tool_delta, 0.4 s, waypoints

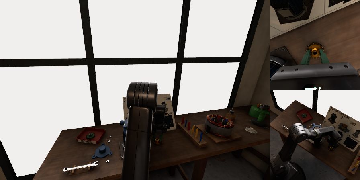R 156 567 636, 0 100 0, 100 0 -7, 32. Base. Camera 1350, 0 30 95, 100 0 0

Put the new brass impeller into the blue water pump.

R500500489500500500468
